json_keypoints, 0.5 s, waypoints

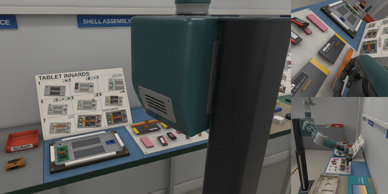R 490 -341 39, 0 -1 -100, 18 98 -1, 14, tips 17 26 107, 17 66 108, 6 44 67, -10 42 59, -21 41 53. Base. Camera -290 382 530, 74 -57 -35, -61 -79 0
{"arm": {"points": [489.8, -339.6, 158.5, 486.6, -357.7, 38.7, 492.7, -324.1, 38.3], "thumb": [17.1, 25.8, 106.9], "index": [17.2, 66.2, 108.3], "middle": [6.4, 43.6, 66.6], "ring": [-9.7, 41.5, 59.4], "little": [-21.2, 40.8, 53.5]}, "base": [0.0, 0.0, 0.000]}

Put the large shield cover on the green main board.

{"arm": {"points": [488.7, -141.0, 159.8, 486.3, -151.3, 39.8, 490.4, -131.8, 39.7], "thumb": [17.1, 28.7, 105.3], "index": [17.5, 61.7, 106.6], "middle": [6.3, 43.6, 67.1], "ring": [-9.9, 41.8, 59.3], "little": [-20.8, 40.7, 53.4]}, "base": [-0.2, -0.1, 0.000]}
